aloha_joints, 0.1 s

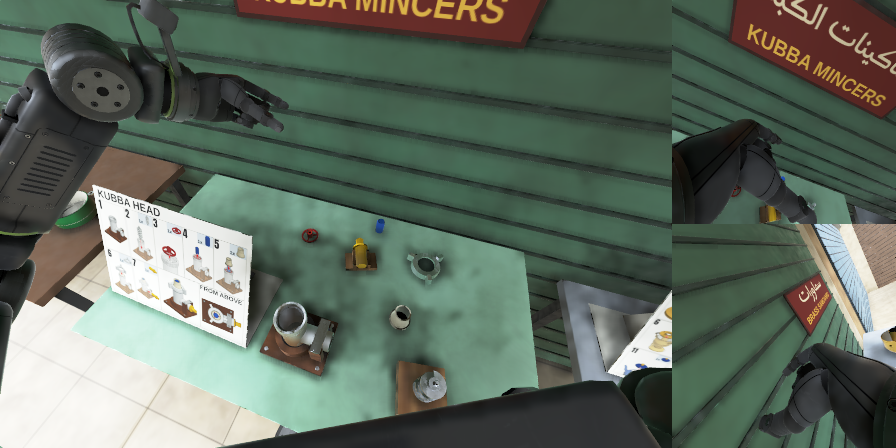R joints 64 136 -52 115 -130 44 -32, 307 -672 619, 94 -26 -23, -27 -96 0, 37, tips 13 5 105, 13 73 105, 5 37 63, -8 34 55, -18 33 50. L joints 67 39 -43 114 78 -67 89, 502 17 482, -17 -87 -46, -97 7 22, 61, tips 13 11 103, 13 -89 104, 5 -37 62, -8 -34 55, -18 -33 50. Torso joints 825. Base. Head -8 52. Camera 127 -12 689, 61 -9 -79, -14 -99 0
[1.164, 0.679, -0.742, 1.990, 1.359, -1.163, 1.562, 0.75, 0.013, 0.011, 0.103, 0.013, -0.089, 0.104, 0.005, -0.037, 0.062, -0.008, -0.034, 0.055, -0.018, -0.033, 0.050, 1.123, 2.381, -0.913, 2.004, -2.271, 0.768, -0.565, 0.46, 0.013, 0.005, 0.105, 0.013, 0.073, 0.105, 0.005, 0.037, 0.063, -0.008, 0.034, 0.055, -0.018, 0.033, 0.050, 0.825, 0.000, 0.000, 0.000, -0.143, 0.902]

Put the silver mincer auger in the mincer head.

[1.158, 0.550, -0.899, 1.973, 1.389, -1.135, 1.096, 0.75, 0.013, 0.010, 0.103, 0.013, -0.089, 0.104, 0.006, -0.036, 0.062, -0.009, -0.034, 0.055, -0.018, -0.033, 0.050, 1.124, 2.382, -0.915, 2.004, -2.271, 0.766, -0.565, 0.46, 0.013, 0.005, 0.105, 0.013, 0.074, 0.105, 0.004, 0.037, 0.062, -0.008, 0.034, 0.055, -0.018, 0.033, 0.051, 0.825, 0.000, 0.000, 0.000, -0.142, 0.902]
